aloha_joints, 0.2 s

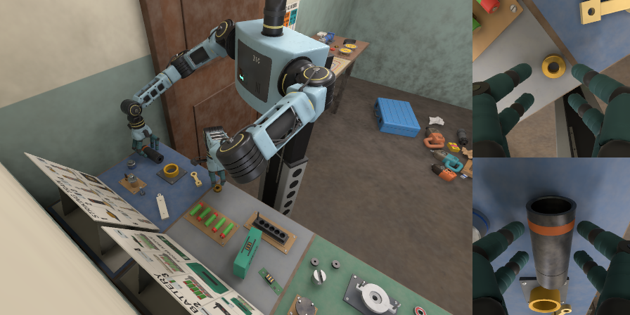R joints 40 46 -58 73 -111 74 -6, 478 -303 903, -6 14 -99, -91 -42 0, 52, tips 19 -35 131, 19 34 131, -19 34 131, -19 -34 131. L joints 77 20 -121 115 -118 64 1, 282 38 938, 0 0 -100, -25 -97 0, 39, tips 19 28 131, 19 -27 131, -19 -27 131, -19 28 131. Torso joints 887. Base. Camera 537 637 1675, -36 -63 -69, -88 48 2
[1.350, 0.345, -2.118, 2.010, -2.066, 1.123, 0.014, 0.35, 0.019, 0.028, 0.131, 0.019, -0.027, 0.131, -0.019, -0.027, 0.131, -0.019, 0.028, 0.131, 0.690, 0.799, -1.018, 1.268, -1.929, 1.286, -0.098, 0.47, 0.019, -0.035, 0.131, 0.019, 0.034, 0.131, -0.019, 0.034, 0.131, -0.019, -0.034, 0.131, 0.887, 0.000, 0.000, 0.000]

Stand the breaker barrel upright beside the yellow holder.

[1.350, 0.345, -2.118, 2.009, -2.065, 1.123, 0.013, 0.36, 0.019, 0.028, 0.131, 0.019, -0.028, 0.131, -0.019, -0.028, 0.131, -0.019, 0.028, 0.131, 0.680, 0.774, -1.024, 1.219, -1.934, 1.253, -0.122, 0.34, 0.019, -0.025, 0.131, 0.019, 0.025, 0.131, -0.019, 0.025, 0.131, -0.019, -0.025, 0.131, 0.887, 0.000, 0.000, 0.000]
